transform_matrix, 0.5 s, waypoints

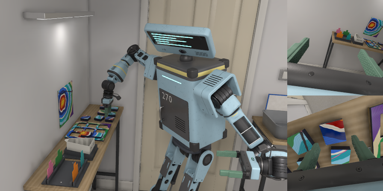R 239 -544 56, 0 0 -100, 63 78 0, 71. L 230 506 258, 77 -63 -7, -63 -78 5, 110. Base. Camera 919 1077 782, -49 -82 -31, -87 50 5
right matrix: -0.778 0.629 -0.002 0.239 0.629 0.778 -0.001 -0.544 0.001 -0.002 -1.000 0.056; gripper: 0.071
left matrix: 0.086 -0.629 0.772 0.230 -0.004 -0.775 -0.631 0.506 0.996 0.051 -0.070 0.258; gripper: 0.110
base: 0.000 0.000 0.000

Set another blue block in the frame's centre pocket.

right matrix: -0.778 0.629 -0.002 0.230 0.629 0.778 -0.002 -0.537 0.000 -0.003 -1.000 0.022
left matrix: 0.086 -0.629 0.772 0.230 -0.005 -0.775 -0.632 0.506 0.996 0.051 -0.070 0.258
